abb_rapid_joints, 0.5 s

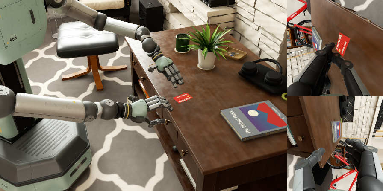R joints 72 23 -106 77 9 -12 81, 736 75 311, 67 67 -32, 22 23 95, 55, tips 0 -37 145, 23 36 147, 0 36 147, -23 36 147. L joints 9 52 -11 93 -36 -15 52, 654 385 248, 76 -27 -59, -55 23 -80, 0, tips 0 -13 143, 23 -9 155, 0 -25 158, -23 -9 155. Torso joints 427. Camera 1118 -748 1055, -40 70 -59, 88 48 -3
T_ROB_R: MoveAbsJ [71.8,23.3,-105.7,77.4,9.2,-12.0,81.1], vmax, fine, tool0;
T_ROB_R: g_MoveTo 55.4;
T_ROB_R: Set_thumb [0.0,-37.4,144.9];
T_ROB_R: Set_index [23.0,35.7,146.6];
T_ROB_R: Set_middle [0.0,35.7,146.6];
T_ROB_R: Set_ring [-23.0,35.7,146.6];
T_ROB_L: MoveAbsJ [8.9,51.6,-11.2,92.7,-36.3,-15.3,51.6], vmax, fine, tool0;
T_ROB_L: g_MoveTo 0.0;
T_ROB_L: Set_thumb [0.0,-12.7,142.6];
T_ROB_L: Set_index [23.0,-9.5,155.4];
T_ROB_L: Set_middle [0.0,-25.4,157.8];
T_ROB_L: Set_ring [-23.0,-9.4,155.4];
Set_torso [427.2];

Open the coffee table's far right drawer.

T_ROB_R: MoveAbsJ [70.8,22.8,-105.4,76.4,10.8,-11.6,80.6], vmax, fine, tool0;
T_ROB_R: g_MoveTo 56.1;
T_ROB_R: Set_index [23.0,36.0,146.6];
T_ROB_R: Set_middle [0.0,36.0,146.6];
T_ROB_R: Set_ring [-23.0,36.0,146.6];
T_ROB_L: MoveAbsJ [10.8,50.4,-11.7,91.3,-37.7,-17.3,54.0], vmax, fine, tool0;
T_ROB_L: Set_thumb [0.0,-32.8,125.6];
T_ROB_L: Set_index [23.0,-9.7,155.2];
T_ROB_L: Set_middle [0.0,-17.4,156.8];
T_ROB_L: Set_ring [-23.0,-9.7,155.2];
